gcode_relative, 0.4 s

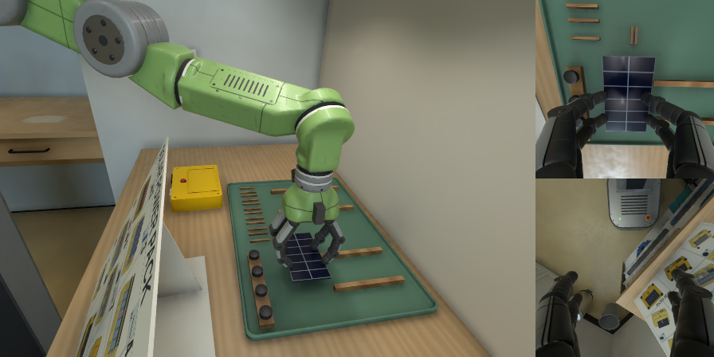R 378 -91 1058, 0 0 -100, 0 100 0, 126, tips 18 -74 147, 18 74 147, -18 74 147, -18 -74 147. L 548 442 857, 0 0 -100, 65 76 0, 45, tips 18 29 146, 18 -32 146, -18 -32 146, -18 38 147. Base. Camera 736 78 1237, -53 69 -49, 78 63 5

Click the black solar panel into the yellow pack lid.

T1 G91 G1 X0.3 Y0.2 Z-0.1
T2 G91 G1 X-2.5 Y2.2 Z3.3 A0.0 B0.0 C0.0 S30.1
